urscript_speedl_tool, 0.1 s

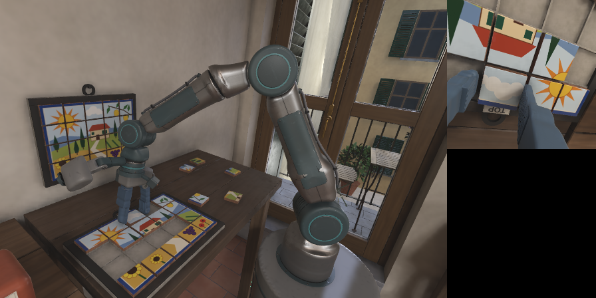R -242 437 539, -12 98 -18, -53 -22 -82, 60. Base. Camera 1332, 4 35 94, 99 -10 0

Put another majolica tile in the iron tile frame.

speedl(in_tool([-0.001, 0.007, -0.004, 0.00, 0.00, 0.00]), a=5)
rq_move(59)
set_base([0.000, 0.000, 0.00])
